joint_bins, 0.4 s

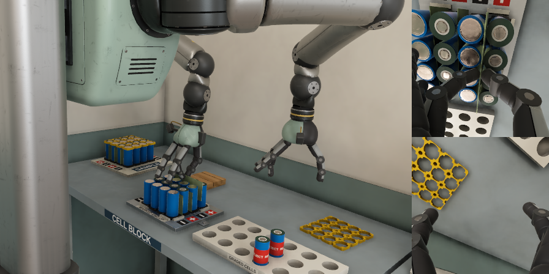R joints 96 31 -117 94 -66 4 28, 542 -184 150, -1 1 -100, -56 83 1, 111, tips 0 -66 146, 23 100 131, 0 63 147, -23 99 132. L joints 91 21 -120 107 -63 0 -9, 412 96 102, -12 2 -99, 99 -6 -12, 0, tips 0 10 144, 23 -81 144, 0 -8 146, -23 -79 145. Torso joints 892. Base. Camera -434 -713 511, 73 64 -25, 67 -74 5

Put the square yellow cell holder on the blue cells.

127 134 125 122 130 129 116 173 128 133 128 128 128 128 128 117 128 128 128 128 128 128 128 128 128 128 128 31 128 135 128 128 119 122 128 120 128 128 118 122 128 128 128 128
